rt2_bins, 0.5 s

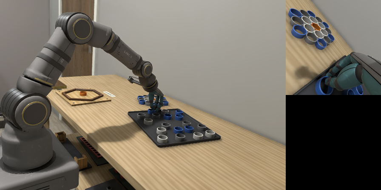R 589 67 24, 0 0 -100, 100 6 0, 0, tips 13 33 105, 18 44 106, 3 43 105. Base. Camera -71 -665 374, 60 75 -28, 79 -60 10

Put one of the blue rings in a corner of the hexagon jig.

0 103 161 149 130 126 156 255 129 132 125 128 124 126 128 127 127 128 128 128
